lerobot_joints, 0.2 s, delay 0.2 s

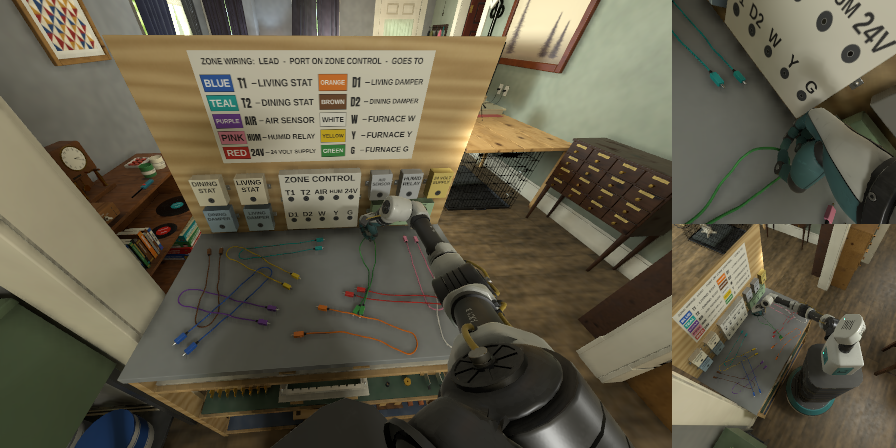R joints 30 46 53 -126 59 156, 544 -507 905, -2 3 -100, 100 -9 -2, 0, tips 18 37 107, 20 49 107, 7 44 63, -10 41 57, -22 41 51. Torso joints 400. Base. Head -33 39. Camera 69 -53 1513, 64 -42 -64, -55 -84 0
{"j1.pos": 29.8, "j2.pos": 46.0, "j3.pos": 52.9, "j4.pos": -125.9, "j5.pos": 58.6, "j6.pos": 155.6, "grip.pos": 0, "thumb_x.pos": 17.8, "thumb_y.pos": 36.5, "thumb_z.pos": 106.6, "index_x.pos": 19.6, "index_y.pos": 48.8, "index_z.pos": 107.2, "middle_x.pos": 6.6, "middle_y.pos": 44.4, "middle_z.pos": 63.2, "ring_x.pos": -10.1, "ring_y.pos": 41.0, "ring_z.pos": 56.8, "little_x.pos": -21.6, "little_y.pos": 41.3, "little_z.pos": 51.4, "t1.pos": 400.2, "forward.pos": 0.0, "left.pos": 0.0, "turn_left.pos": 0.0, "pan.pos": -33.2, "tilt.pos": 39.1}

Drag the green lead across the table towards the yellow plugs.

{"j1.pos": 24.2, "j2.pos": 55.6, "j3.pos": 71.6, "j4.pos": -115.2, "j5.pos": 73.9, "j6.pos": 159.8, "grip.pos": 0, "thumb_x.pos": 19.9, "thumb_y.pos": 55.4, "thumb_z.pos": 93.9, "index_x.pos": 23.7, "index_y.pos": 32.3, "index_z.pos": 93.6, "middle_x.pos": 6.6, "middle_y.pos": 44.5, "middle_z.pos": 63.0, "ring_x.pos": -10.1, "ring_y.pos": 43.0, "ring_z.pos": 55.8, "little_x.pos": -21.5, "little_y.pos": 41.9, "little_z.pos": 50.6, "t1.pos": 400.3, "forward.pos": 0.0, "left.pos": 0.0, "turn_left.pos": 0.0, "pan.pos": -33.1, "tilt.pos": 39.1}
